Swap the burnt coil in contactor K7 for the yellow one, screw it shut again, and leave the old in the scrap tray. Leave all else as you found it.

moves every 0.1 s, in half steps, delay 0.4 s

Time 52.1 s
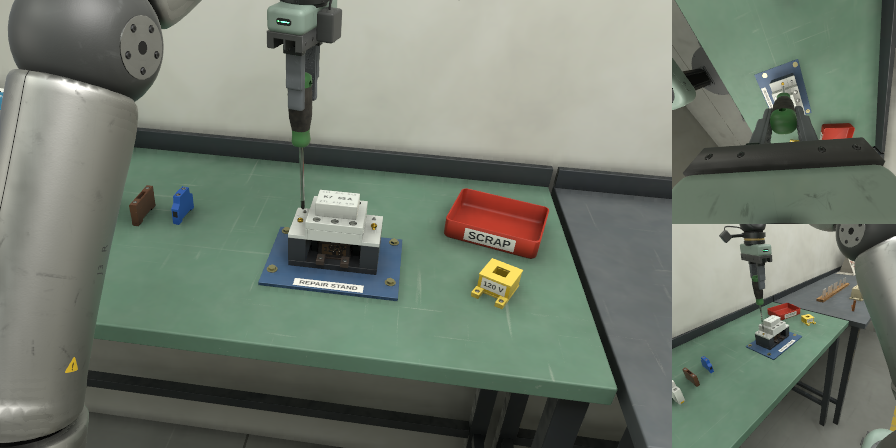C533 R491572438500600500552500585031e457529356

R500508500500570500500
R500508500500546500500
R500512500499522499500
R500514500500506500500
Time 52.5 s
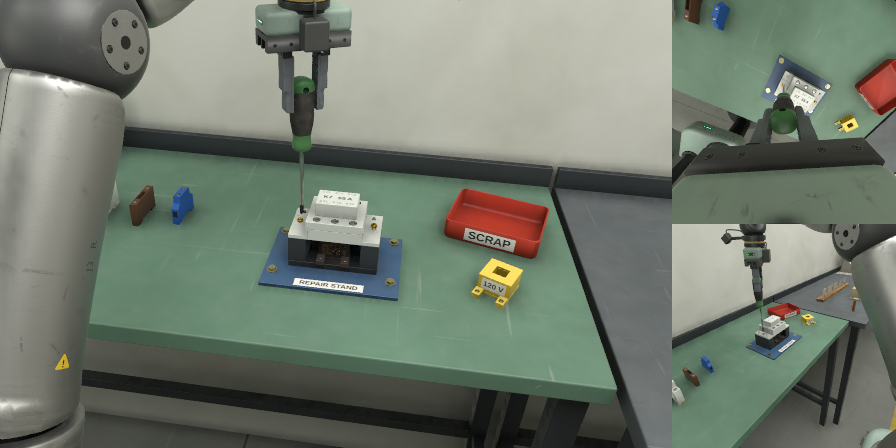C533 R491573438500600500597500524031e454529356

R500510500
R500506500500500500500
hold
hold
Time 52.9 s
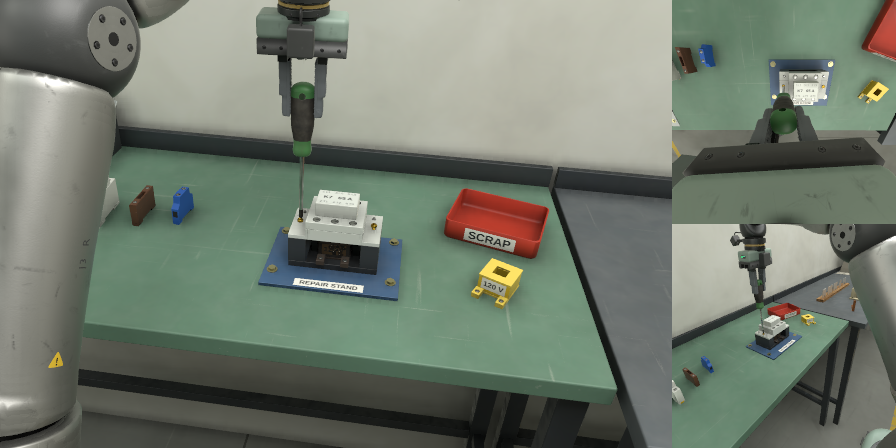C533 R491576438500600500600500495031e453529356

R501506501500472500500
R500506500500440500500
R500506500500410500500
R499506501500390500500
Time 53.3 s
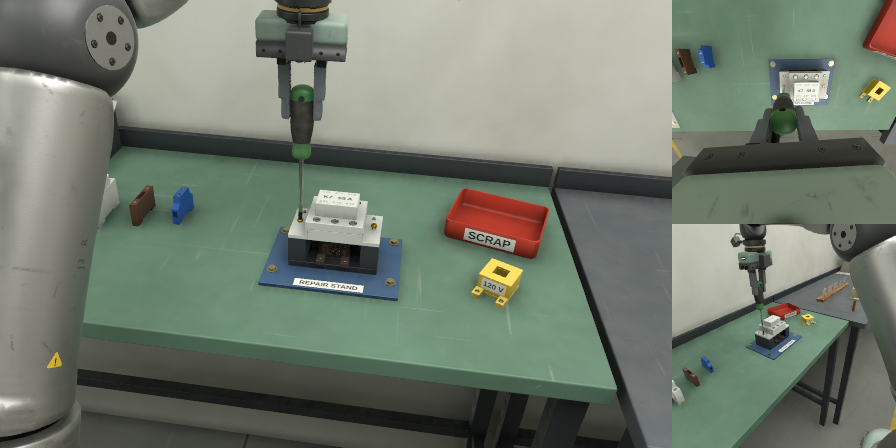C533 R491576438500600500600500494031e453529356

R499506501499382499500
R499506501500380500500
R501506501500380500500
R501506501500380500500
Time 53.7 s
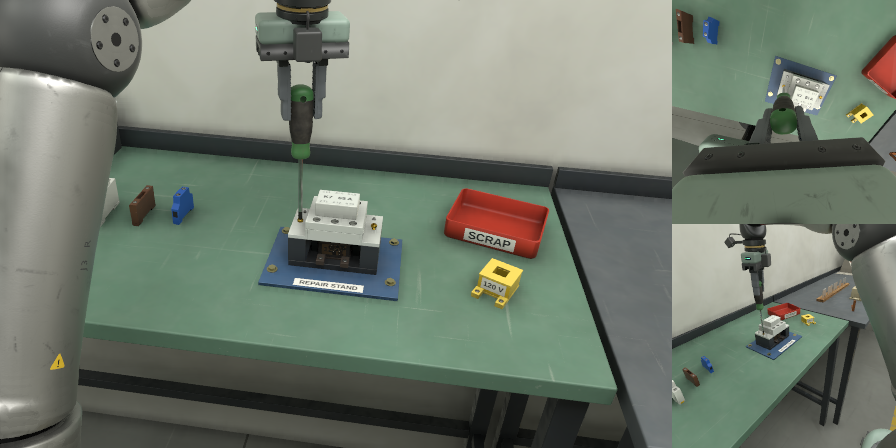C533 R491576438500600500590500544031e455529355

R500506500501380499500
R500506500501378499500
R501506501501378499500
R501506501500380500500
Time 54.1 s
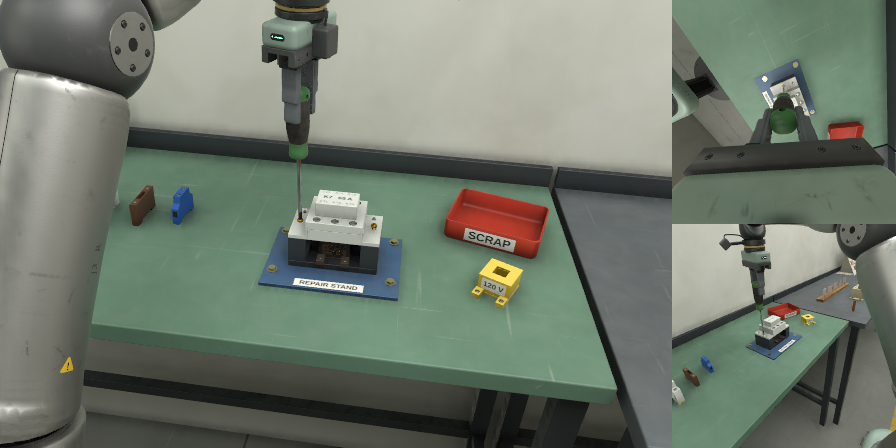C533 R490576438499600500523501597031e458529355

R501506501503380500500
R501506501503378500500
R501506501503380500500
R501506501501380501500e521500489
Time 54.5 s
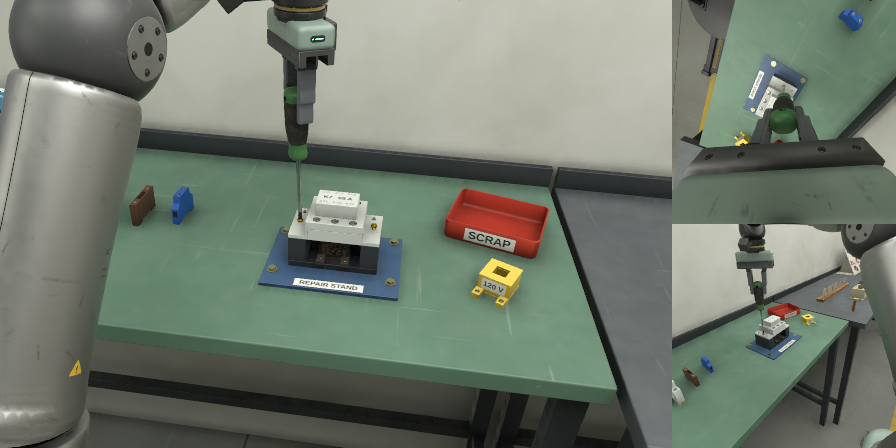C533 R490576437500600499438501578031e460528353

R501506501501380501500
R501506501501380501500
R500506503501378501500
R500506503501378501500
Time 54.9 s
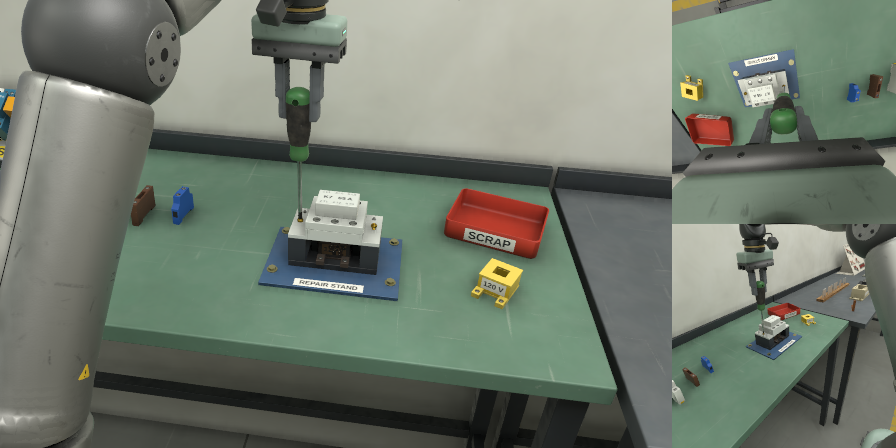C533 R490576437500600499400500501031e463528352

R500506503501380501500
R500504503501392501500
R500498503500456503500
R499490501501530501500
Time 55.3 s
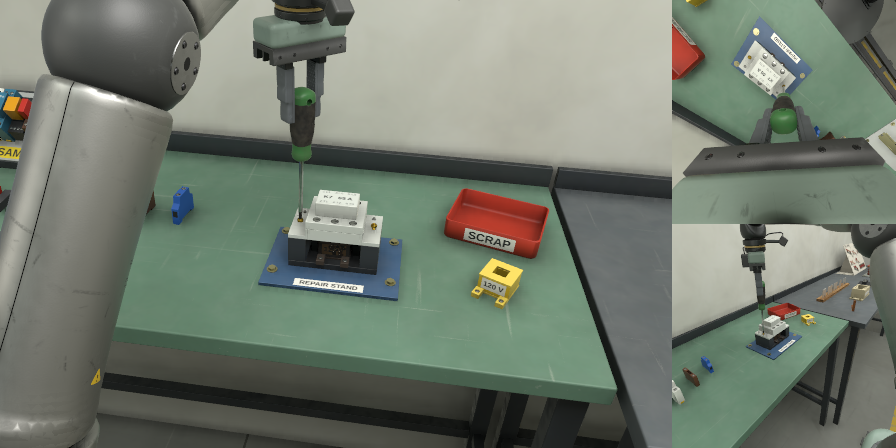C533 R491576437501600499437500422031e467529351

R497490500501580501500
R497494500501606501500
R500500500500616500500
R497498500500618500500
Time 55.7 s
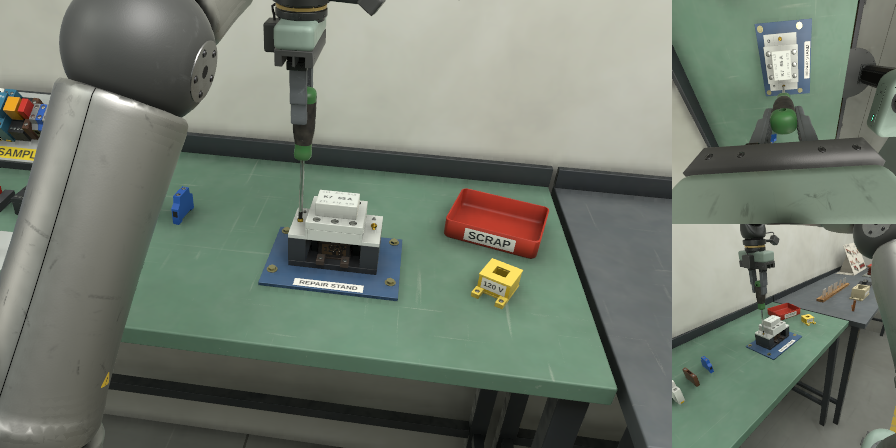C533 R491576437500600499481499402031e468529351

R499498501500618500500
R500500503500618500500
R499500501500618500500
R500500500500618500500
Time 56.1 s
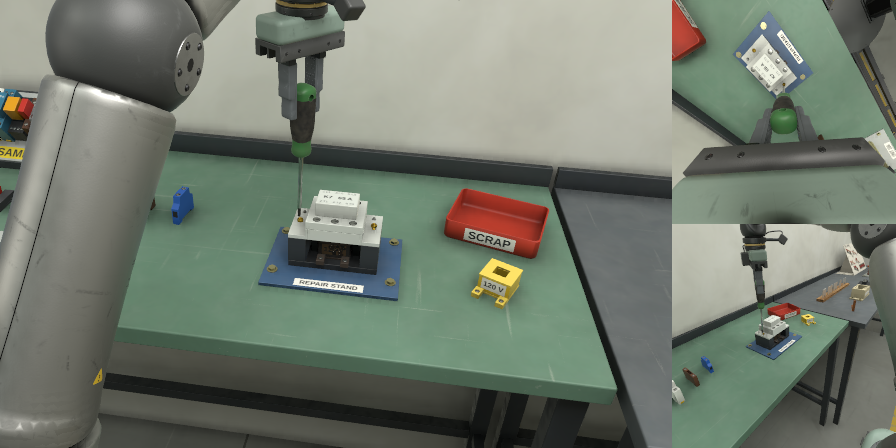C533 R490574437500600500417500444031e464528351

R500500500500618500500
R500500503500618500500
R500500503500618500500
R501500501500618500500
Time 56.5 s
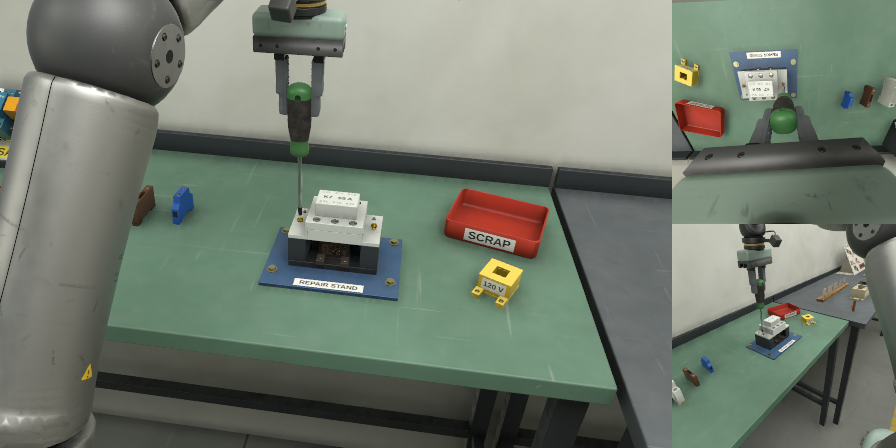C533 R490574437500600500405500531031e461528352

R501500501500618500500e494500503
R501500501500618500500
R503500500500618500500
R500498500500618500500
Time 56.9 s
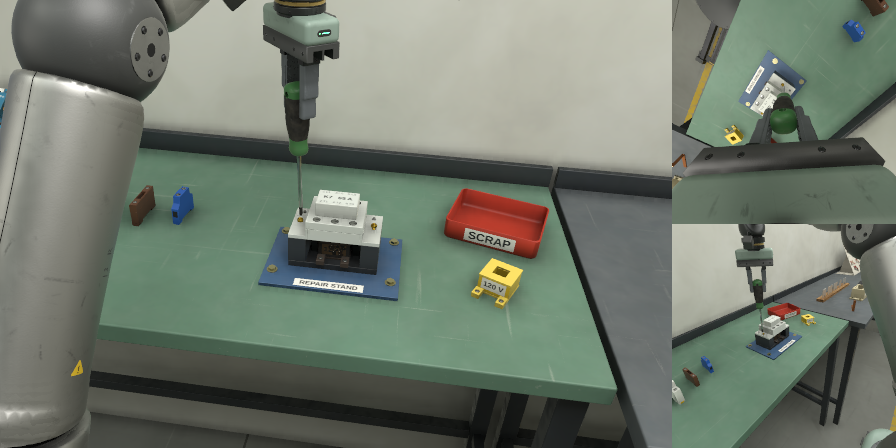C533 R490574438500600500464500593031e458528354

R501498499500618500500
R501500499501616499500
R501500499501618499500
R500500500500610500500
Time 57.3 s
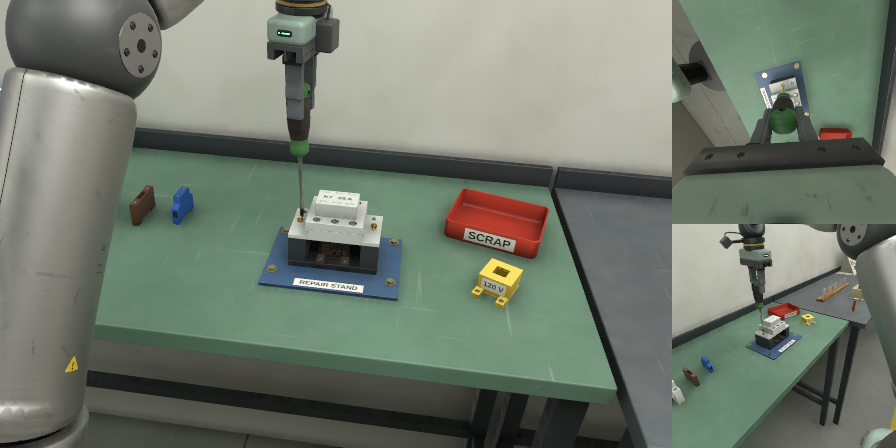C533 R491574438500600500551500586031e457529355

R501508499500568500500
R500516500500524500500
hold
hold
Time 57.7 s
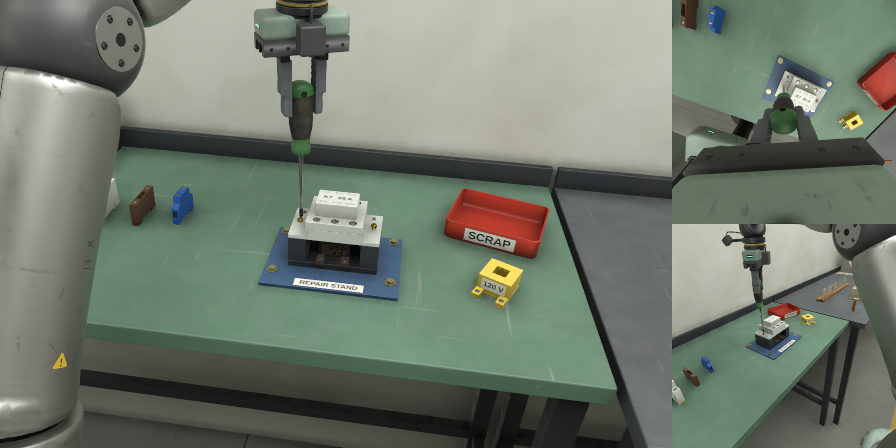C533 R491574438500600500599500515031e453529356

R501506501500472500500
R500506500500440500500
R501506501500410500500
R500506503500390500500
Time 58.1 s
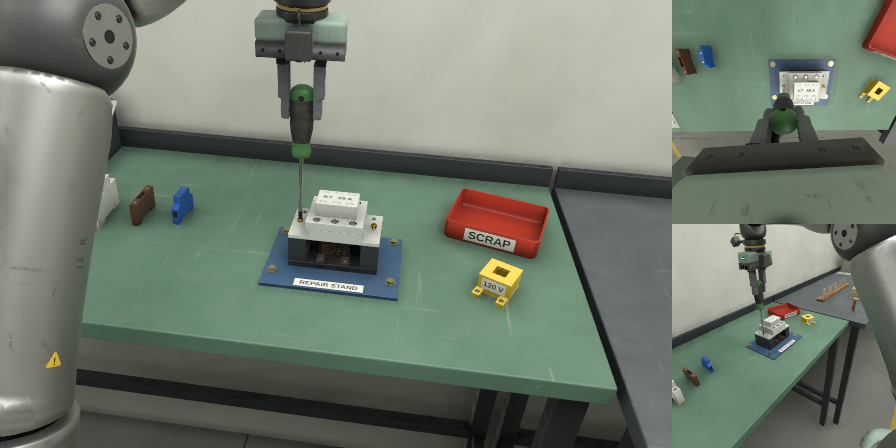C533 R491576438500600500600500495031e453529356

R500506503500382500500
R499506501500380500500
R500506500501378499500
R500506500501380499500
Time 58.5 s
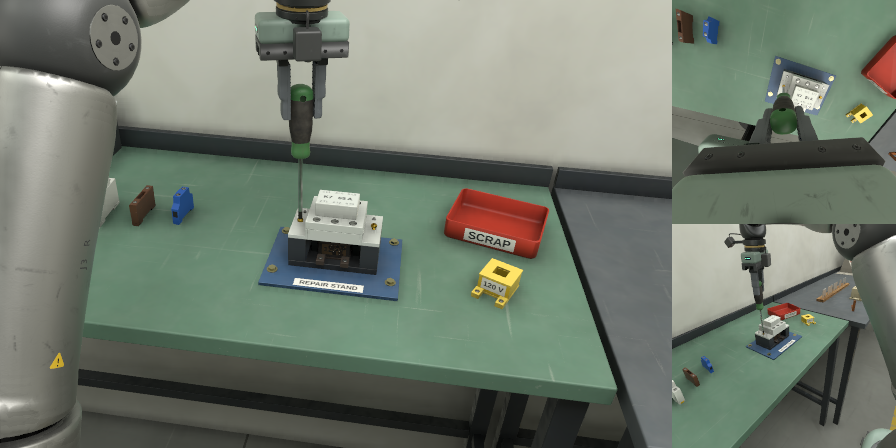C533 R491576438500600500590500544031e455528356

R501506501501380499500
R501506501501378499500
R501506501501378499500
R501506501501380499500
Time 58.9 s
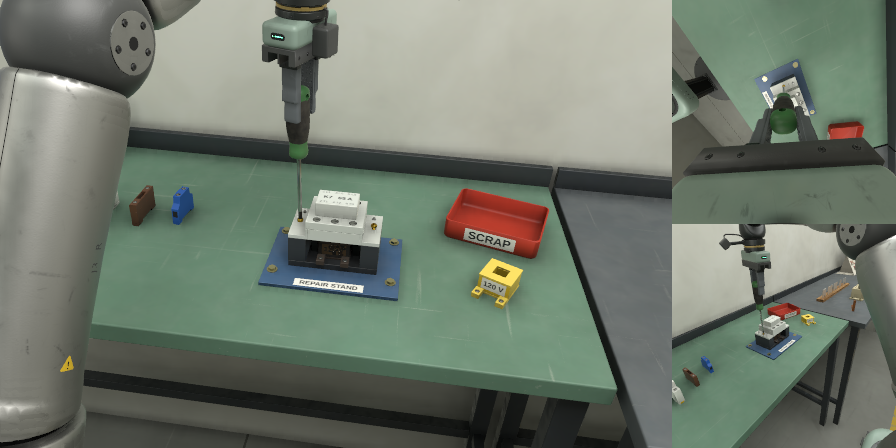C533 R490576438500600500523500597031e457528354

R501506501501380499500
R501506501503380500500
R501506501503378500500e521500489
R503506503503378500500
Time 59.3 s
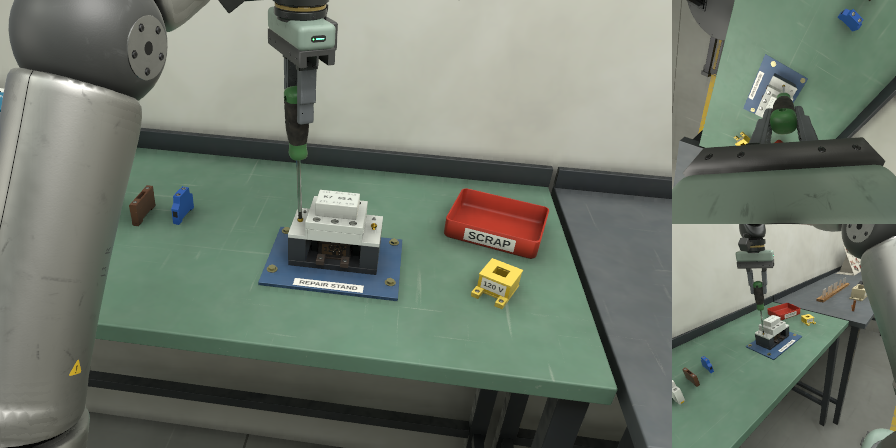C533 R490576437500600499438500578031e460528353

R503506503501380501500
R500506503501380501500
R500506503503378500500
R500506503501380501500
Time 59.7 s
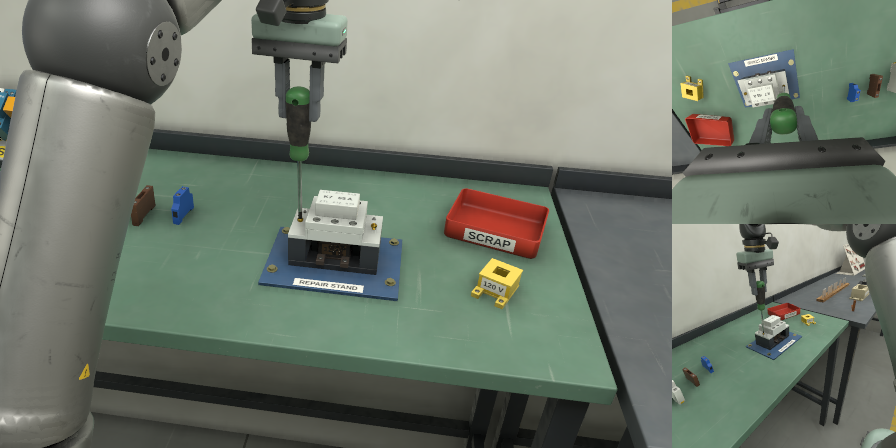C533 R490576437500600499400500500031e464528352

R502506504501380501500
R501506501501392501500
R501498501501456501500
R500492503501530501500
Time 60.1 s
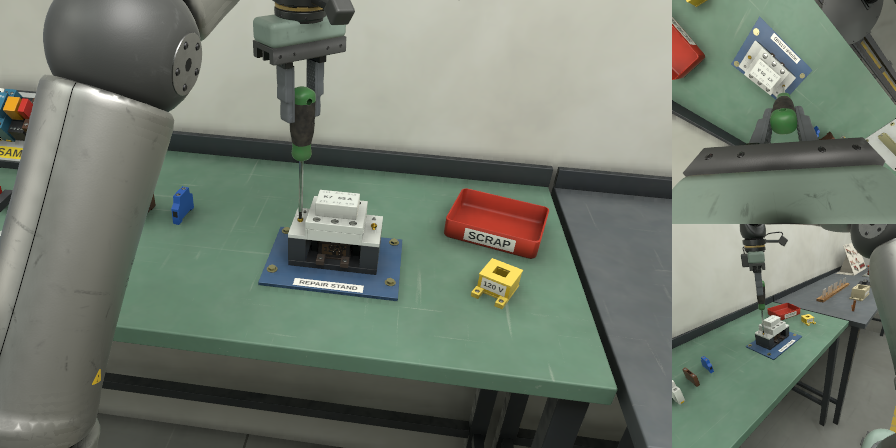C533 R491576437501600499437500422031e467529351

R497490503501580501500
R497494500503606500500
R500498500500616500500
R497498500500618500500
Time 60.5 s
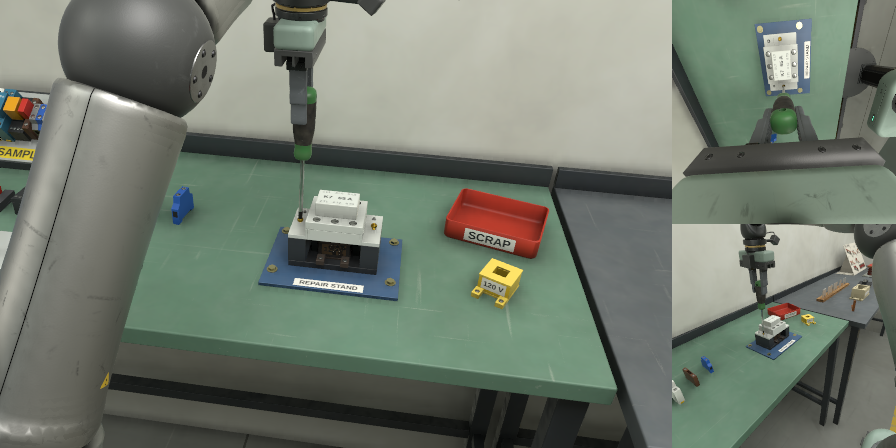C533 R491575437500600499482500402031e468529351

R499500501500618500500
R499500501500618500500
R499500501500618500500
R499500501500618500500
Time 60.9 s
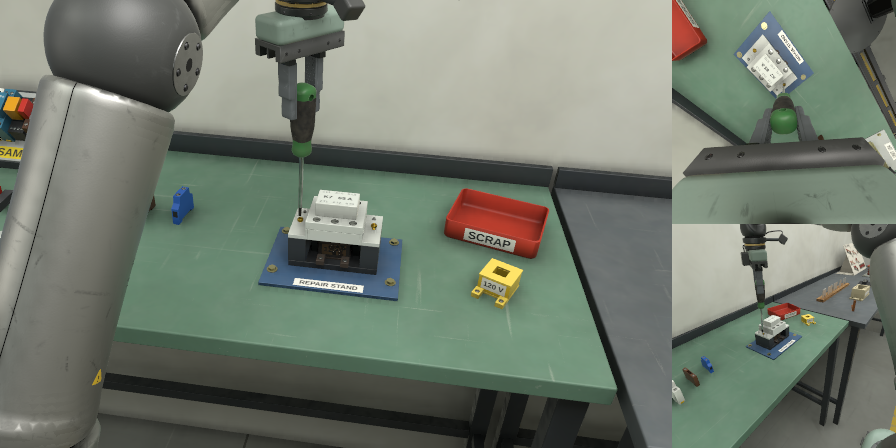C533 R491574437500600500417500444031e464528351

R500500500500618500500
R501500501501618501500
R500500503501618501500
R501500501500618500500
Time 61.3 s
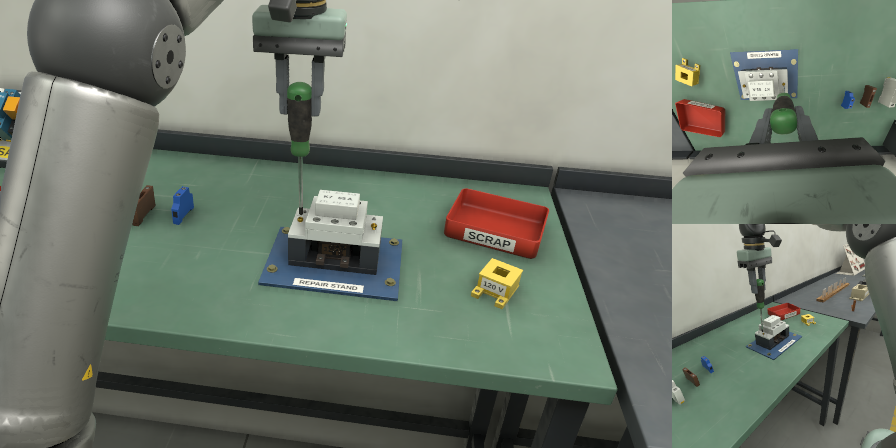C533 R490574437501600500405501530031e461528353

R501500501500618500500
R501498501500618500500
R500498500500618500500e496500504
R501500501500618500500
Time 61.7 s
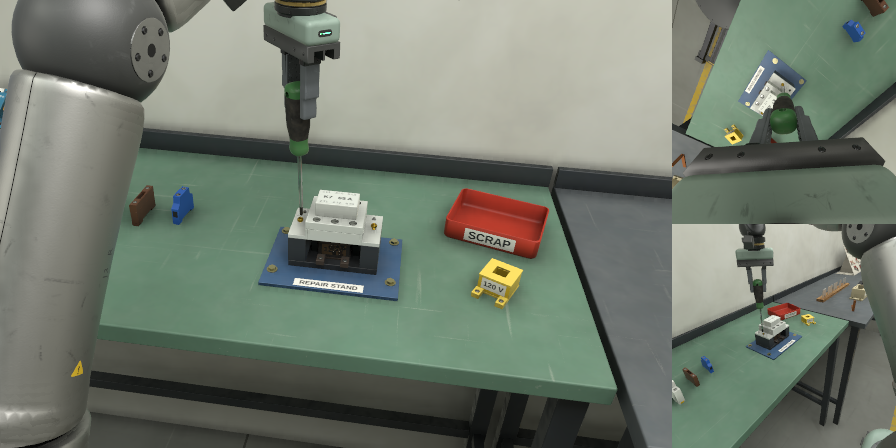C533 R490574438500600500464500593031e458529354

R504500498500618500500
R501500499500618500500
R501500499500618500500
R500500500500610500500
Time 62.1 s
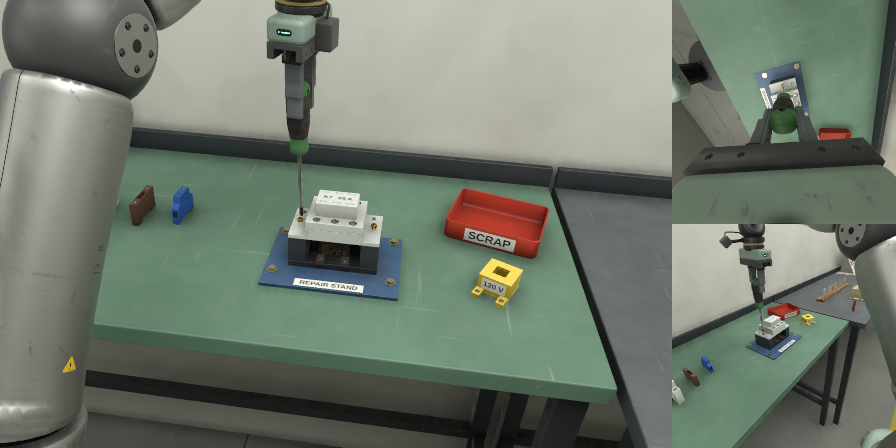C533 R491574438500600500551500586031e457529355

R500508500500568500500
R500514500500524500500
R501510499
R500506500
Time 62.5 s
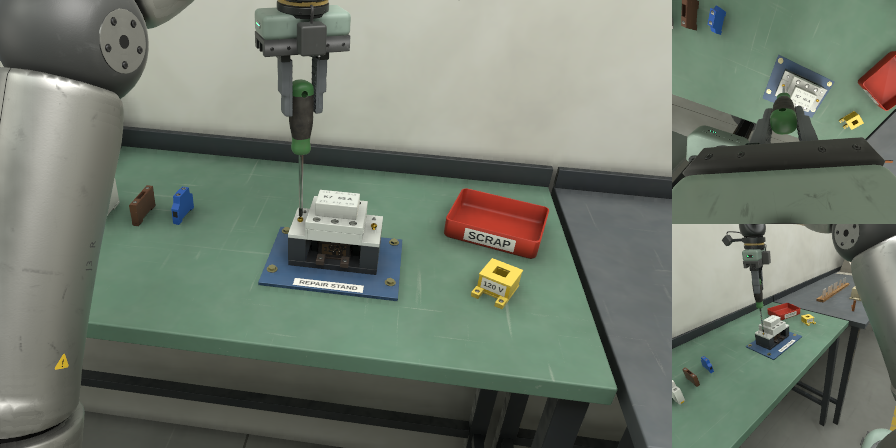C533 R491574438500600500599500515031e454529357

hold
hold
R500506500500470500500
R500506500500440500500
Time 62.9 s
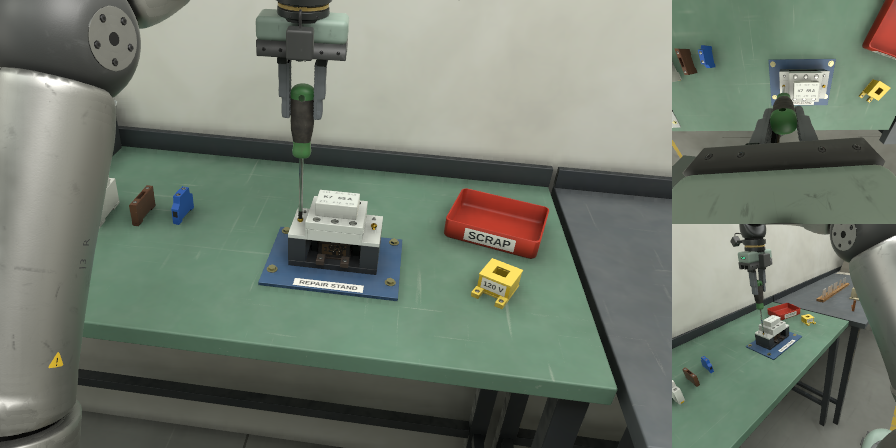C533 R491576438500600500600500494031e453529356

R499506501500412500500
R500506503499390499500
R500506503499382499500
R501506501500380500500
R500506500501380499500
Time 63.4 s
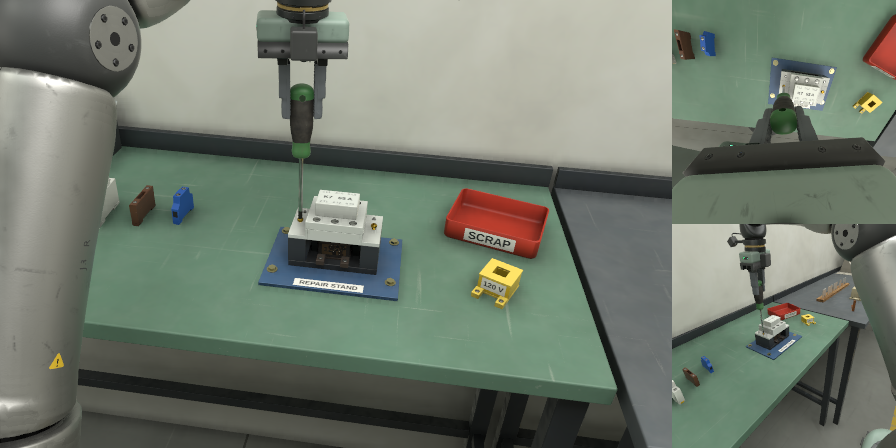C533 R491576438500600500597500524031e454529356

R500506500501380499500
R501506501501380499500
R501506501501378499500
R501506501501378499500
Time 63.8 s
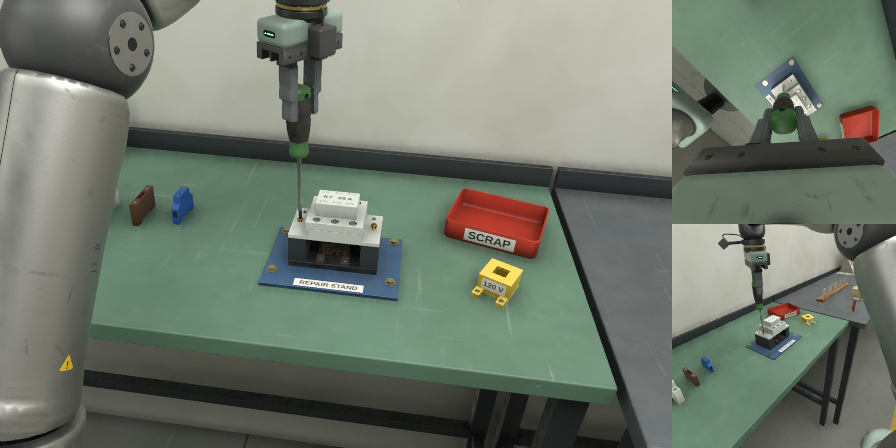C533 R490576438499600500544501590031e457529355

R501506501503380500500
R503506503503380500500
R501506501503378500500
R501506501503380500500
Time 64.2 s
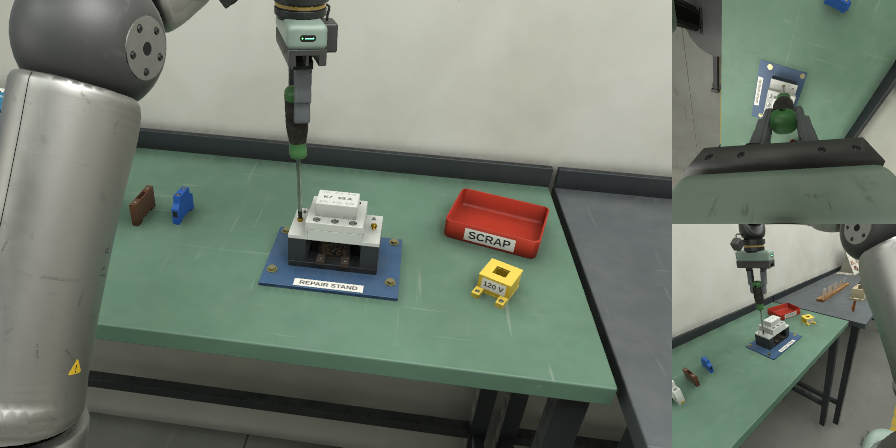C533 R490576437500600499457501590031e460528354

R501506501503380500500
R502506504503378500500
R502506504501378501500e522502491
R502506504501380501500
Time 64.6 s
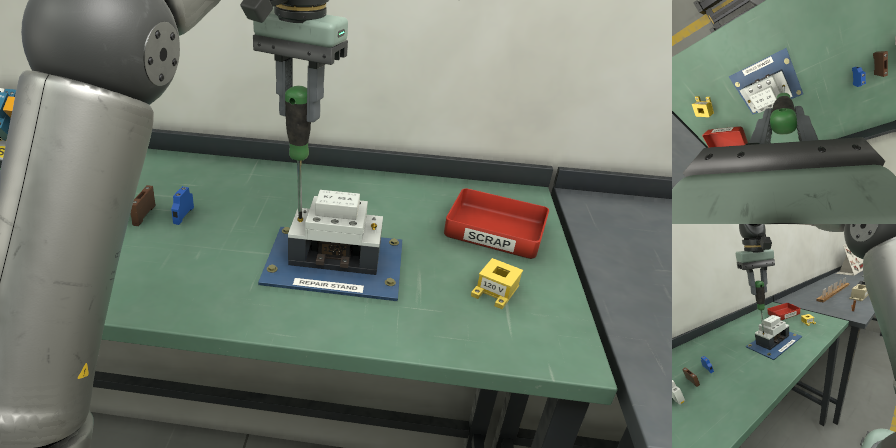C533 R490575437500600499403500523031e462528352

R501506501503380503500
R501506501503380503500
R500506503501392501500
R500498503501456501500
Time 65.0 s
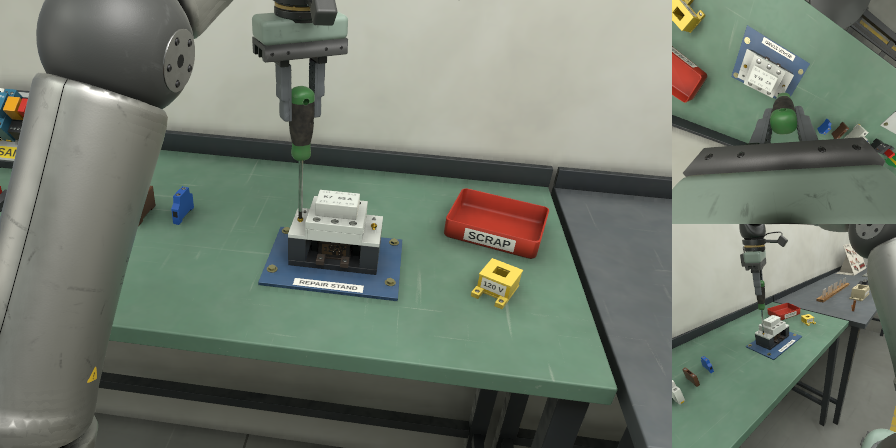C533 R491575437501600499422500438031e466529351

R499492501501530501500
R499490501501580501500
R496494502501606501500
R499498501500616500500
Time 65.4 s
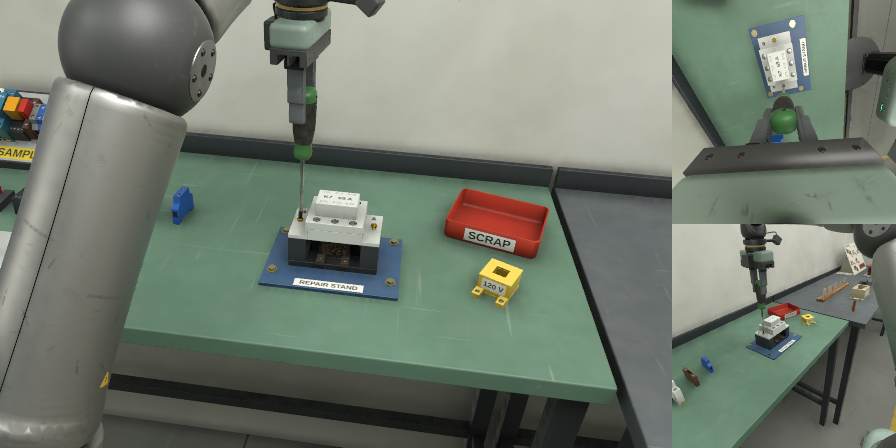C533 R491575437501600500488500401031e469529350

R497500500500618500500
R499500501500618500500
R499498501500618500500
R499500501500618500500
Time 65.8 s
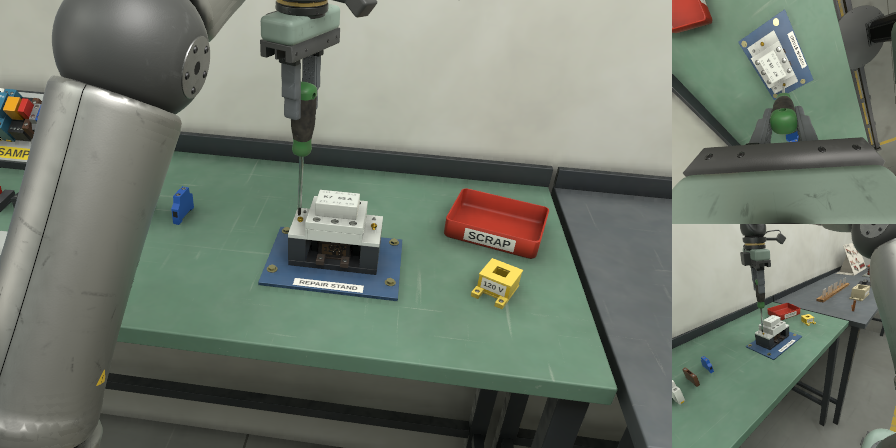C533 R491574437500600500431500427031e466529351

R500500500500618500500
R501500501500618500500
R500500503500616500500
R499500501500618500500
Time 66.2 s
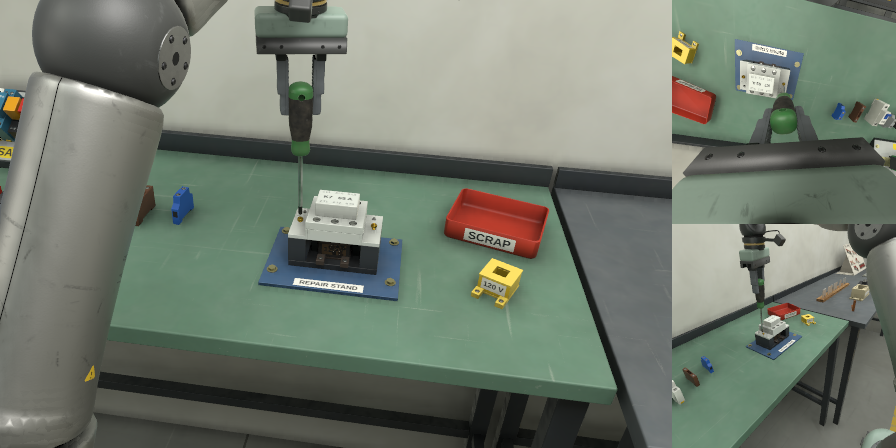C533 R490574438500600500400500509031e462528352

R500500500500618500500
R501500501500618500500
R501500501501618501500
R501498501501618501500
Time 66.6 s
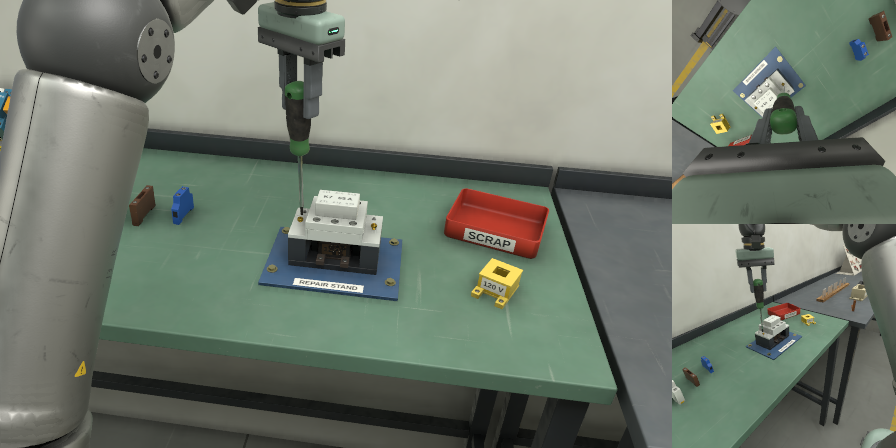C533 R490574438500600500444500583031e459528354

R503498500500618500500
R503500500500618500500e493502505
R501500499500618500500
R501500499500618500500
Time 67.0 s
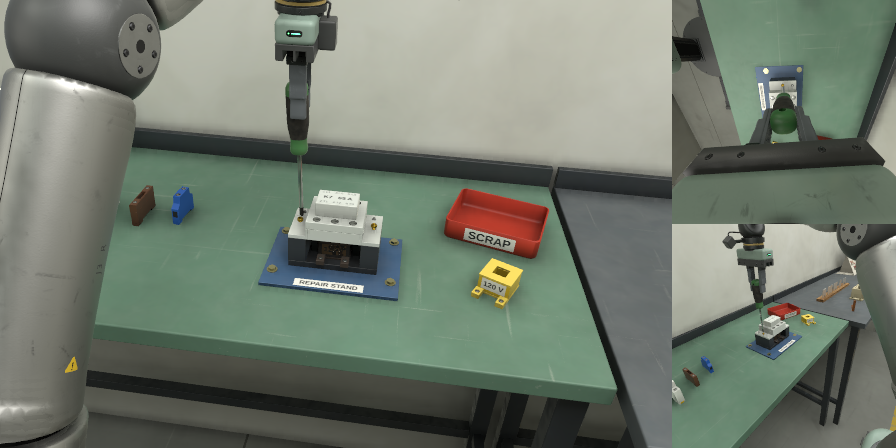C533 R491574438500600500530500595031e457529355

R500502500500610500500
R501508499500568500500
R501514499500524500500
R500510500
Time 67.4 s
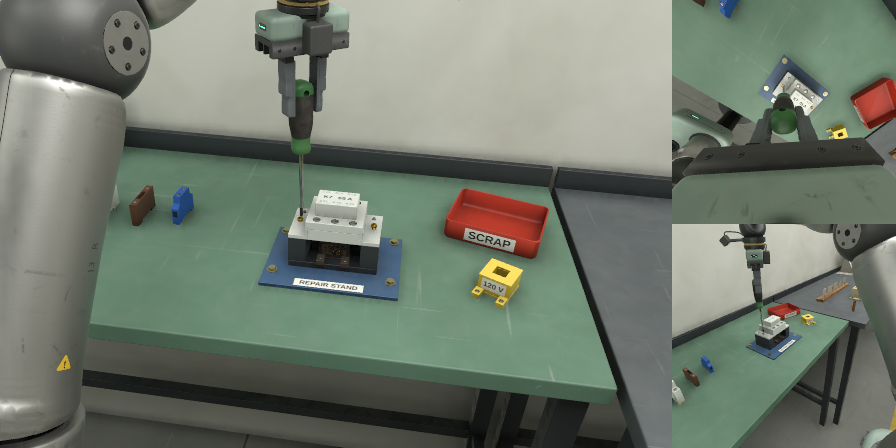C533 R491574438500600500593500536031e454529356

hold
hold
R500506500499472499500
R499506501499440499500
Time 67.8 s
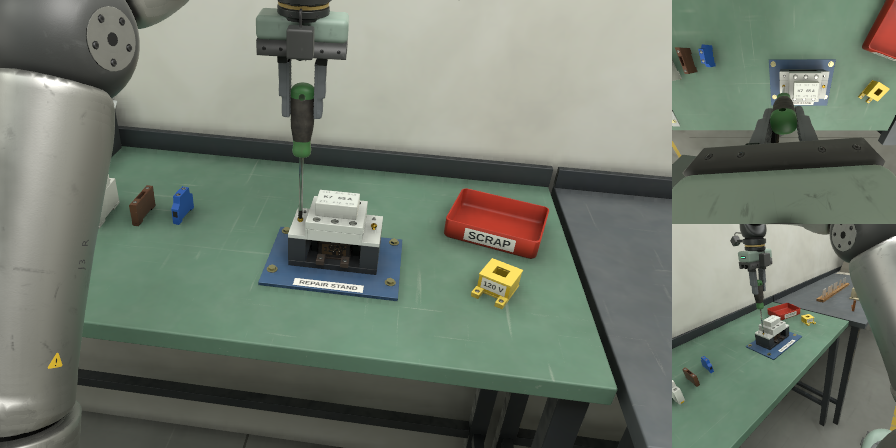C533 R491575438500600501600500495031e453529356

R500506500500412500500
R501506501500390500500
R501506501500382500500
R501506501499380499500
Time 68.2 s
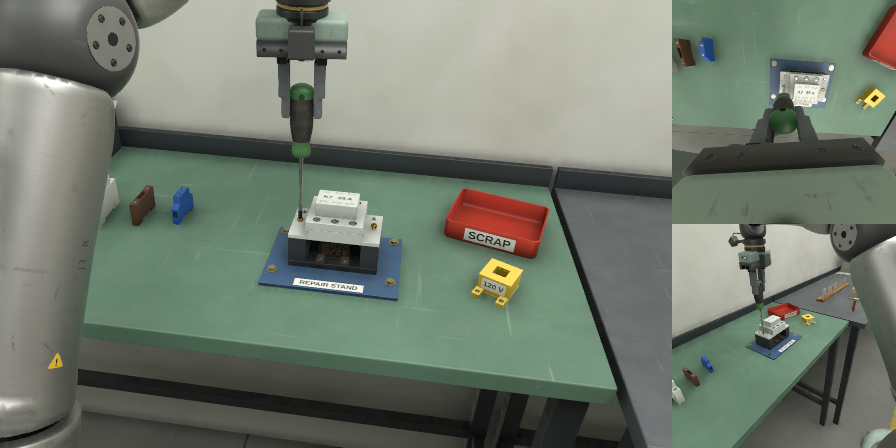C533 R491575438500600500599500516031e454529356

R500506500501380499500
R500506500501378499500
R501506501501378499500
R501506501501380499500
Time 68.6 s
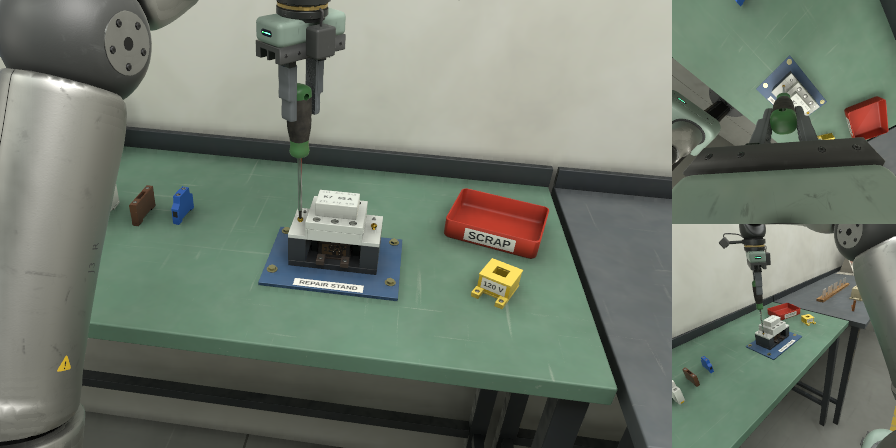C533 R491575438499600500554501584031e456529355

R501506501501380499500
R501506501501380499500
R501506501501380499500
R501506501503378500500
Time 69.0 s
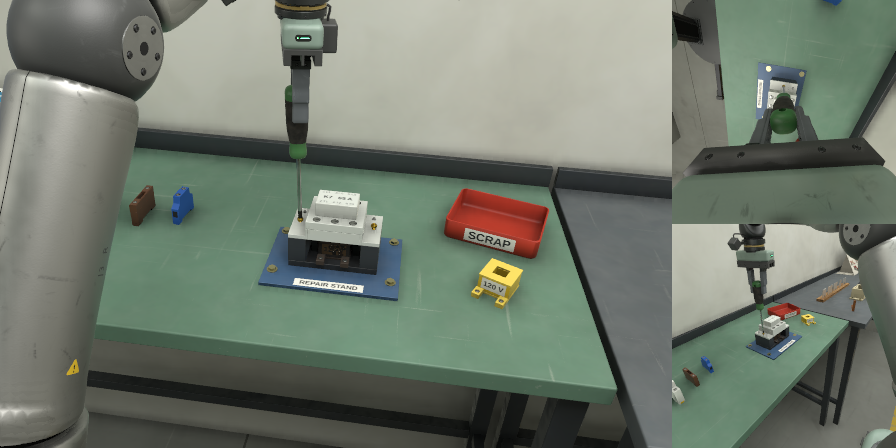C533 R490575437499600499467500594031e459529354

R501506501503378500500e519498488
R503506503503378500500
R503506503503380500500
R502506504501380501500
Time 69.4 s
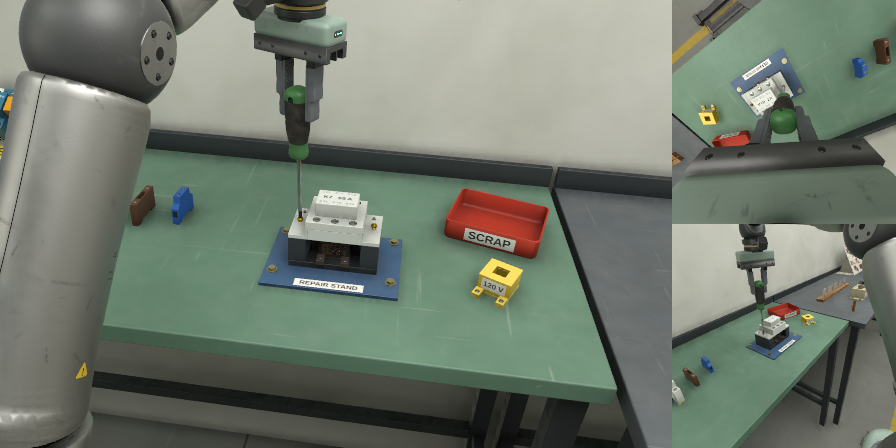C533 R490575437500600499406500534031e461528353

R500506503501378501500
R501506501503380503500
R501506501503380503500
R500504503501392501500
